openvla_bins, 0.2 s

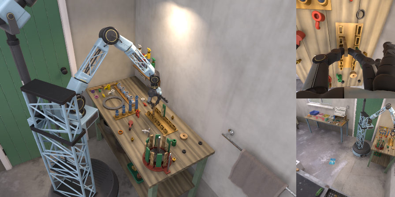R 53 48 1847, 0 78 62, 86 -32 39, 3, tips 0 -14 175, 30 113 166, 0 13 177, -30 112 167. Base. Camera 1291, 5 -80 -59

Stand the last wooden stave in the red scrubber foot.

129 114 116 128 128 128 0 128 128 128 128 124 130 128 128 128 128 127 129 128 128 128
